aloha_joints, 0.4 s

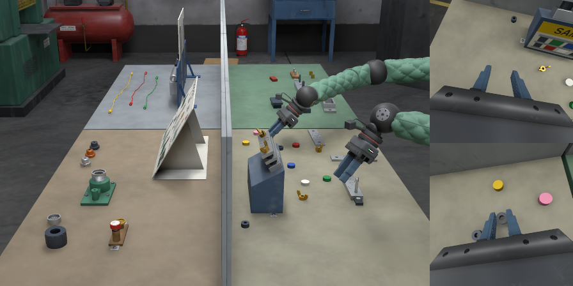R joints 79 29 -83 81 -131 57 48, 1046 -66 922, 68 15 -72, 22 -98 0, 22. L joints 84 71 -79 103 -122 73 42, 856 559 1036, 57 23 -79, 17 -97 -16, 44. Torso joints 623. Camera 1112 2034 1730, 7 -92 -38, -100 -7 -1
[1.467, 1.233, -1.374, 1.795, -2.133, 1.278, 0.728, 0.40, 1.382, 0.498, -1.446, 1.410, -2.291, 0.998, 0.842, 0.20, 0.623]

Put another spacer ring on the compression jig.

[1.466, 1.232, -1.375, 1.795, -2.134, 1.276, 0.729, 0.40, 1.408, 0.457, -1.442, 1.502, -2.276, 1.052, 0.849, 0.11, 0.624]
